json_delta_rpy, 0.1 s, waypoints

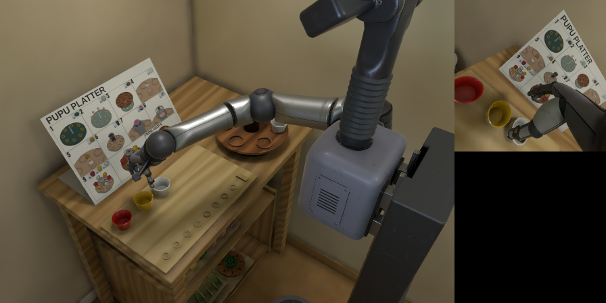R 568 121 121, -1 -1 -100, 99 -12 -1, 68, tips 12 -1 104, 20 79 105, 5 80 105, -9 34 56. Base. Camera -109 624 975, 44 -59 -68, -80 -60 0

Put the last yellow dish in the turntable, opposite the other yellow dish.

{"arm": {"position": {"x": -0.5, "y": 12.5, "z": -53.8}, "rotation": {"roll": 0.4, "pitch": -0.4, "yaw": 1.7}, "grip": 0.84, "index": {"index_x": -0.1, "index_y": 0.4, "index_z": -0.1}, "middle": {"middle_x": 0.0, "middle_y": 0.2, "middle_z": 0.0}, "ring": {"ring_x": 0.0, "ring_y": 0.0, "ring_z": 0.1}}, "base": {"forward": 0.2, "left": -0.2, "turn_left": 0.0}}
